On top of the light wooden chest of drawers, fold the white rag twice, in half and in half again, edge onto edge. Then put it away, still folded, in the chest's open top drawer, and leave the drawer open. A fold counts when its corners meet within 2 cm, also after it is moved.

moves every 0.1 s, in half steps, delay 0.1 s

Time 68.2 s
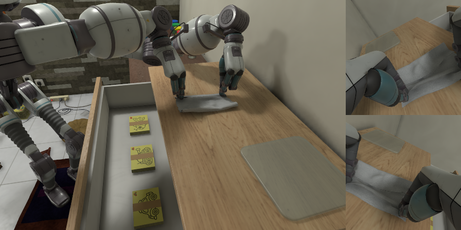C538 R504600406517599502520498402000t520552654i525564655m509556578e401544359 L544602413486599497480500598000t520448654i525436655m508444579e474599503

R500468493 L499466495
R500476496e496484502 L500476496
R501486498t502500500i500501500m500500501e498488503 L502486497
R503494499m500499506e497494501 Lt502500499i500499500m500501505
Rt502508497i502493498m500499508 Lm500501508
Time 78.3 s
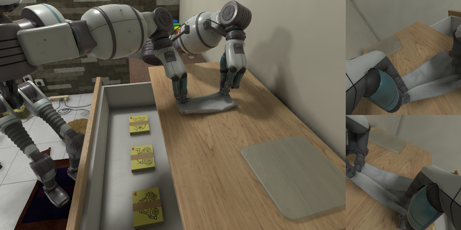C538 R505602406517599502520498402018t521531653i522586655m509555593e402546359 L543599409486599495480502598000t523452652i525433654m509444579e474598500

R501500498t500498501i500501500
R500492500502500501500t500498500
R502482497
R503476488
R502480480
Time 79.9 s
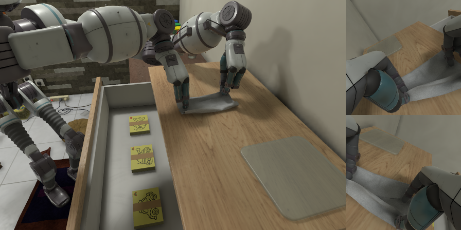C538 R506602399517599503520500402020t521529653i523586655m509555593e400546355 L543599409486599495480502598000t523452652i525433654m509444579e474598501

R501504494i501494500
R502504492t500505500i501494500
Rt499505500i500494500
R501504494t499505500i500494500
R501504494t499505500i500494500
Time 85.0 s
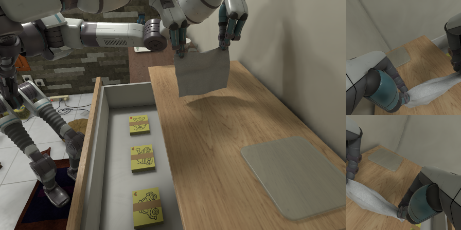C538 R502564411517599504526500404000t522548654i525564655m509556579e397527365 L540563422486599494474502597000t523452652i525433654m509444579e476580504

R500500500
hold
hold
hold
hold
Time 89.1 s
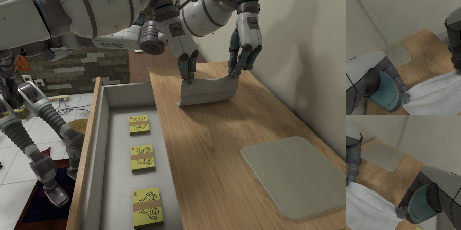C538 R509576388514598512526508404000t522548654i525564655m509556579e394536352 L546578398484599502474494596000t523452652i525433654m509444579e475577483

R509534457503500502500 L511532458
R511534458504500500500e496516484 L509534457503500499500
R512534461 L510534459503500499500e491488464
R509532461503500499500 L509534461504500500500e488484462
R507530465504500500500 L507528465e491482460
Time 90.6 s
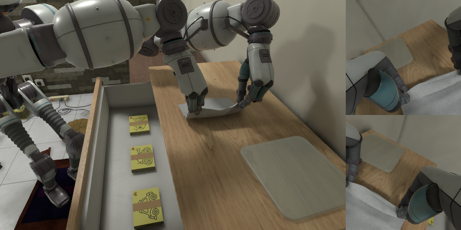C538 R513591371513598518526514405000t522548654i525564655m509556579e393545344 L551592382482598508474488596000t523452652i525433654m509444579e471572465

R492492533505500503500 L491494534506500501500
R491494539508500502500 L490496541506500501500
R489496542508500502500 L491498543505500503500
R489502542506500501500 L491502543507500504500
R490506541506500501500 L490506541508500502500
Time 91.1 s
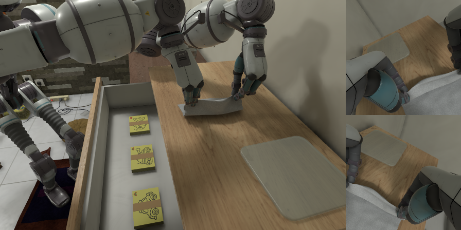C538 R511589381511597523526519405000t522548654i525564655m509556579e394546346 L548591392482597513474483595000t523452652i525433654m509444579e474576474

R490508536506500501500 L491510539
R491508534505500503500 L491508534503502502500
R494506526503500502500 L494504526503500502500
R495504516 L496504514503500502500
R497502505 L498502508
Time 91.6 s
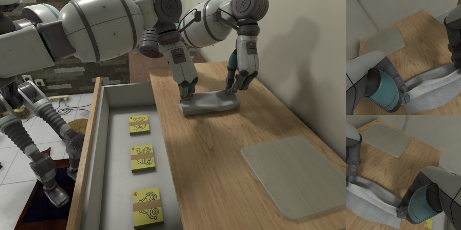C538 R508591390510596527526523406000t522548654i525564655m509556579e395547347 L546592401481597517474479594000t523452652i525433654m509444579e475581481

R500500500502500501500
hold
R500500500
hold
R500502500 L500502500
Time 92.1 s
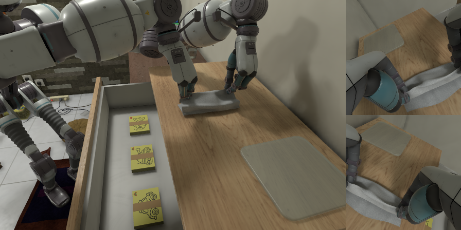C538 R508591390510596527525524406000t522548654i525564655m509556579e395547347 L546593401480596517474478594000t523452652i525433654m509444579e475581482

R499506502 L500506500
R501514503e500500500 L501514503502500501500
R502520501502500501500 L501520503
R501522498 L501524498502500501500
R501522491503500499500 L502524492
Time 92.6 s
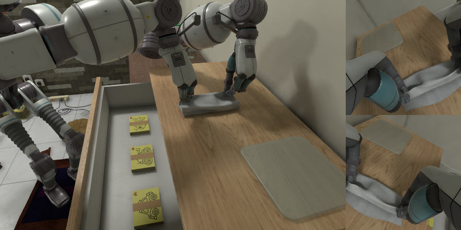C538 R508595390509596528525525406000t522548654i525564655m509556579e395549346 L546596402480596518474477594000t523452652i525433654m509444579e475583482

R504520486 L503522488
R503518483 L502518485
R502516485 L505516484
R505512484 L505514484
R504510486 L502510485
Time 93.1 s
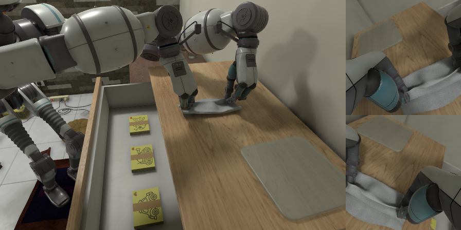C538 R509599387510595529525525407000t522548654i525564655m509556579e395552344 L547601398479596519474476594000t523452652i525433654m509444579e474584479

R503508490 L502508489
hold
R500502500
hold
L500500500
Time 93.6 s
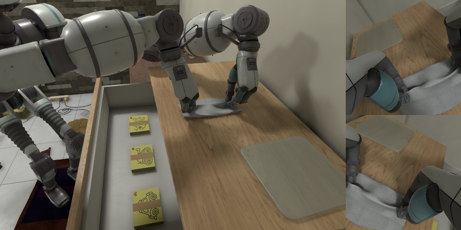C538 R509601385510595529525525407000t522548654i525564655m509556579e394553344 L547602396480596519474477594000t523452652i525433654m509444579e474584477

hold
R501500503496500500500 L500502500497500498500
R500502504486500496500 L500502504486500496500
R499502509476500493500 L499504509477500496500
R501504510474500494500e506478517 L498504511474500494500
R499504509475500495500e507476520 L498504508474500494500e501550557
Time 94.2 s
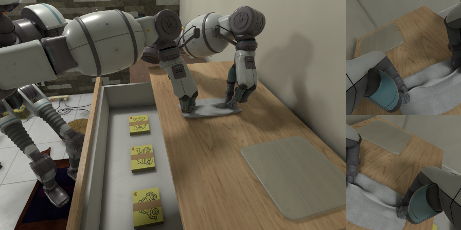C538 R509601386513598517526513404000t522548654i525564655m509556579e395550346 L547603397483598507474488596000t523452652i525433654m509444579e474592486

R499506506475500495500 L498506508475500495500
R501504505480500495500t504536484i507466483m500500501 L499506506481500496500t503471487i505527486m500500501
R501502503489500498500t501514493i502488494m500499506 Lt501490495i502509495m500502504
Rt500489499i498514500m500498510 L498502499497500501500t499512500i498487500m500502510
Rt500480500i497525501m500500508 Lt499520501i497479501m500501512
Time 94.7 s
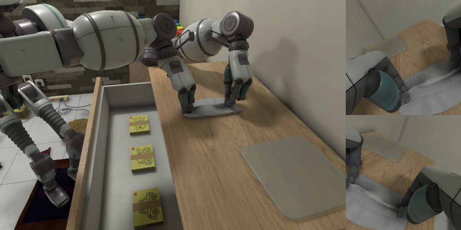C538 R510602387517598501526497404000t521547654i525565655m509555581e396547349 L546604398488599492474504596000t523452652i525433654m509445580e474599494

Rt500478500i497526499m500501508 Lt499523502i496476502
R500500500i499514499m500500503 L502500501t499518502i498488501m500499504
Rt500491500i500503500m500500503 Lt499513501i499498500
Ri500499501 Lt499508501
R502502501 Li500501500
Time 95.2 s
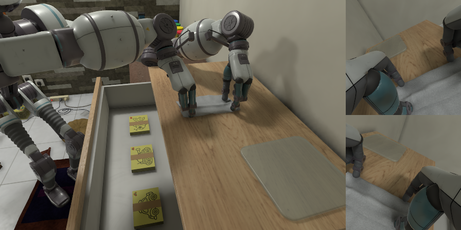C538 R509602386517599501526497404027t521525653i522590655m509554592e397547349 L546603397487599492474504596027t521475653i522411655m509446592e474599494

R501502503t500499500 L501506503t500500501
R500502504502500501500i500498500 L500506504t501490499i501507499m500500499
R500502504t500506500i500493499m500500499 L499506506t501482497i502514497m500500496
R500502504t500512499i501489498m500499496 L499506506t502477495i503519495
R499502506t501515498i502487497 L500504504502500501500t501487498i502510498m500500496
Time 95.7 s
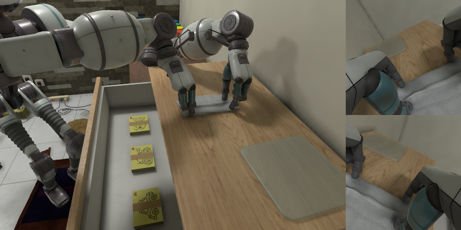C538 R509602387517599502526498404022t522527653i523584655m509555592e397547350 L546604398487599492474504596010t522464652i524422653m509446590e474600495

R499502506t501509499i501493499m500500496 L500502504t499512503i498487503m500500503
R499500506502500501500t500502500i500499500m500500496 L499500506m500500503
R499500506m500500496 L499500509t499516502
R499502506t499498501i499502501m500500496 L500504507502500501500t499511501m500500502
R500502507m500501498 L500504504t499508500
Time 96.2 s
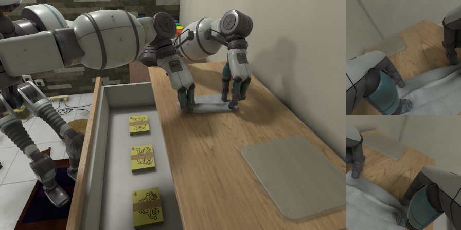C538 R509602389516599503526499404008t522537652i524577653m509554585e397547350 L546603400487599493474503596021t522470653i522413655m509446591e474600495

R499500506i500501501m500501500 L500504504t499507501
R499500506m500500503 L499504506
R499502506m500500504 L498504508
R501502505m500500504 L499506506t500502500
R500502504 L501506505t500501500
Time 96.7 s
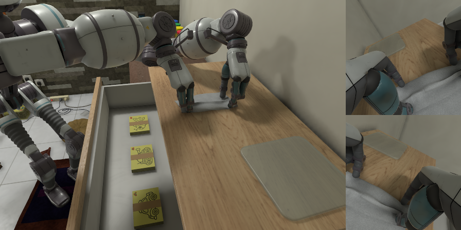C538 R508602391516599503526498404010t522536653i524578654m509555587e397547351 L545603401487599494474502596026t521476653i522412655m509446593e474600497

Rt500499500m500500502 L500506504t499500500
Rm500500502
Lt499500500
hold
R502500501m500500501 Lt500500501
L500500500t500499501
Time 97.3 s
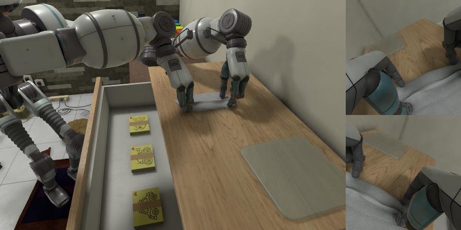C538 R508602391516599503526499404010t522535653i524578654m509555590e398547351 L545603402486599494474502596025t521474653i522412655m509446593e474600497

L500490500
L499484502500500500500t500497499i500503500
R500500500501500498500 L499482506t500493499i500506500
L496486514t500491499i501509500
L495494520t500489500i501510500
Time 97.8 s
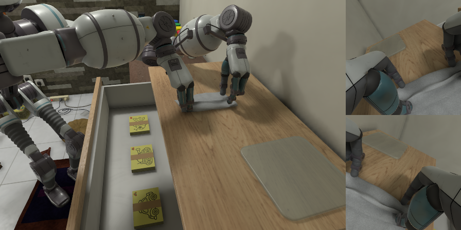C538 R508602391517598503526499404011t521535653i524578654m509554591e397548351 L545600404487599494474502596015t521467653i523418655m509446593e474599498

L496500523498500499500t501495499i501506499
L497502524t502481495i503519494m500500497
L496500523t500501500i500501500m499500500
L496500523497500501500t499502502i499497502
L496502523t499501501i499498501m500500501
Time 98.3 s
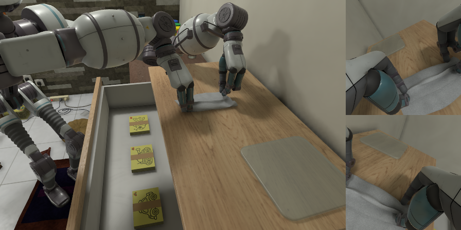C538 R508602391517598503526499404011t521535653i524578654m509554591e397548350 L543600409487599493474503596000t522456652i525430653m508446592e474601503

L496504523t502482494i503517494m500500497
L495508516t500498500i500499500m500500501
L498514508t499506502i498492503
L499518502i498491503
L502518501
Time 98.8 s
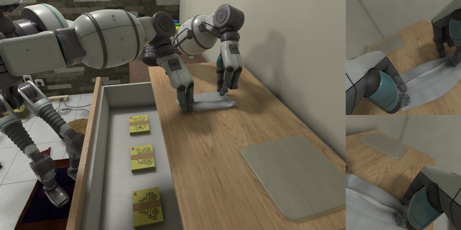C538 R508602391517598503526499404011t521535653i524578654m509554591e397548350 L542602413487599492474504596000t521456653i524427655m508446593e473604508

L502514501i500499500
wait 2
Lt500502501
hold
L501506498
L501506498503500499500t500503500
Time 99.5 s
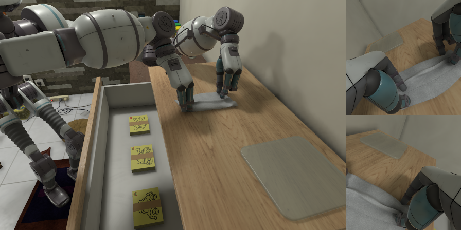C538 R508602391517598503526499404011t521535653i524578654m509554591e397548350 L542604414487599492474504596002t521457653i524425655m508446593e472605508

L502506497504500500500t500506500i499497500
L501506494t500511500i499493500
L501506494502500501500t500515500i499490500
L501506494t500517500i499491500
R500502500 L501504494t499514500
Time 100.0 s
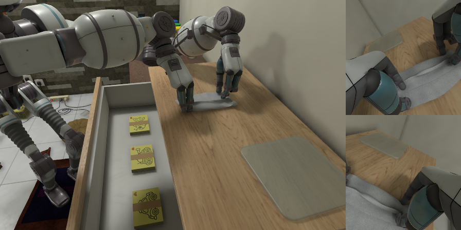C538 R508602391517598503526499404011t521535653i524578654m509554591e397548350 L543604412487599494474502596015t522467652i523418655m508446593e473603506

L501504494t499510501i499497500
L502504492i499498500
L502504492t500502501i500501500
L503506495t500490499i501509498m500500497
Lt501479497i502517496m500501496
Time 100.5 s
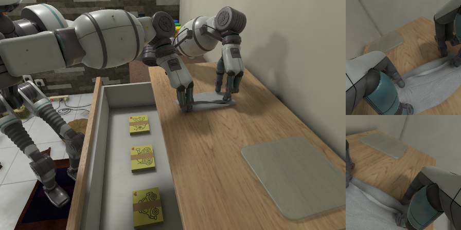C538 R508602391517598503526499404011t522535653i524578654m509554591e397548350 L543604411487599495474502596027t521478653i523415655m508446593e473603505

L501506498500500500500t502471494i504523493m500500496
Lt501482496i502514496m500500496
Lt500495499i500503500m500500496
Lt498519505i496477506m500500503
Lt499518504i497479505m500501504
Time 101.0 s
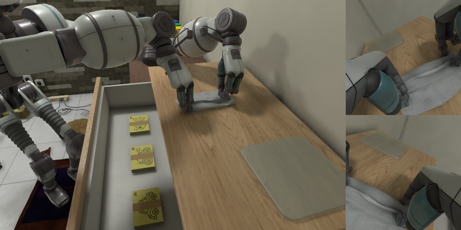C538 R508602391517598503526499404011t522535653i524578654m509554591e397548350 L543604410487599495474501596000t523453649i526435650m508446587e473603505

Lm500501504
Lt500509501i499492501m500499503
Lt499507501m500499502
Lt499507501i499495500
Lt499507501i499496500
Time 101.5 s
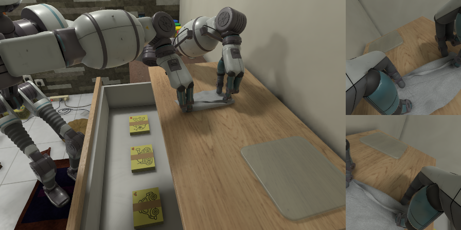C538 R508602391517598503526499404011t522535653i524578654m509554591e397548350 L543604410487599495474502596019t522469653i523413655m508446592e473603505

hold
hold
Li499500501
hold
Lt499503501i500502500
hold
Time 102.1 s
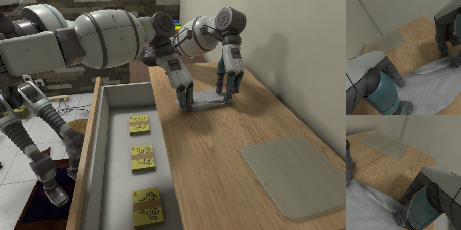C538 R508602391517598503526499404011t522535653i524578654m509554591e397548350 L543604410487599495474502596023t521472653i522411655m508446593e473603505

Lt499504500i500500499
Lt499504500
L502504501
Lt499503500
hold
Lt500496500i500503500
Lt501491499i501507499m500500497
Lt501486498i502511498m500501496
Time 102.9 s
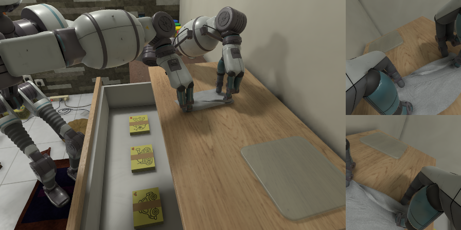C538 R508602391517598503526499404011t522535653i524578654m509554591e397548350 L543604411487599495474501596019t522470653i523415654m508446592e473603505

Lt500490498m500500496
Lt499497499i500502500m500500496
Lt499501500i499498501m500500496
Lt499503501m500500496
Lm500499497
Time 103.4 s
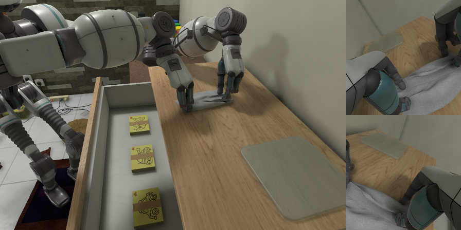C538 R508602391517598503526499404011t522535653i524578654m509554591e397548350 L543604411487599495474502596008t522462652i523421653m509446586e473603505

Li500499501m500499499
R500500500t500503500i500497500 L500500500t500498500i500501500m500500502
R500490500t501513497i502487497m500500499 L500492500t501487497i502513497
R500482500t502526492i504475491m500500496e496484502 L501482498t503474492i504525491m500500501
R500476500t504533487i506469486 L500474496t503469488i505530488m500499497
R499476502t503526489m500500496 L501476491t503477490m500500496
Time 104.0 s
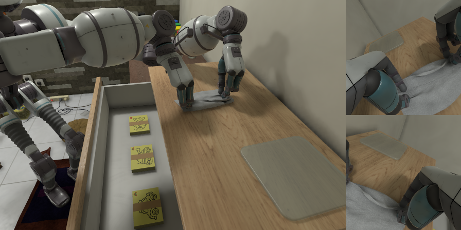C538 R508600391517599503526499404000t523547650i525566652m509555588e397545351 L543601410486599495474502596000t523449649i526434650m509446585e473601503

R500484504t503525490i505477489m500500496 L505484484t498512504i496487504m500500508
R499496506t502523491i504478490m500500496 L509496477t498511504i494490504
R499502506t502519493i504481492m500500496 L509502473497500501500t499500501i496500501m500500507
R499502506t501515495i503485494m500500496 L507500472t499504501i498496501m500500503
Rt500509498i499491497m500500496 L505498480t500503501i500498501
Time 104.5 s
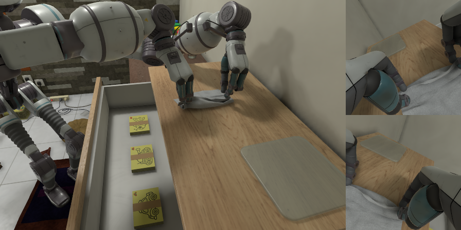C538 R508597392517598503526499404000t524548651i529566653m509555582e397544351 L545599405486599494474502596000t522454652i525429654m509446592e474598497

Rt498503500i496496499m500501497 L503498490
Rt500501500i498498500 Lt500502501i500499501e500494504
Rt501499500i500499500m500501500
R499500502t501499501i500500501m500500502
Rt501498501i500501501m500499504
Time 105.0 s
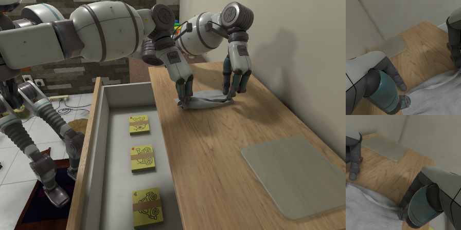C538 R508597393517598503526499404000t521547652i525567653m509556578e397544352 L546599403486599494474503596003t521459653i524425655m509446593e474597497

R500500500t500498501m500499505
R500500500t500499500m500499505
R499502502t500497501i499506501m499500508 L502500497
Rt500496501i499507501m499500508 L502500492
Rm500500507
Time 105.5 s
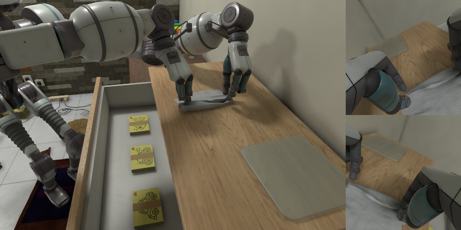C538 R507597393517598503526499404000t522544653i524571655m508554588e397544351 L546599403486599494474503596003t521459653i524425655m509446593e474597496

Rm500500503
hold
hold
R500508500497500498500 L499508502498500499500
R502516501492500498500 L498514503
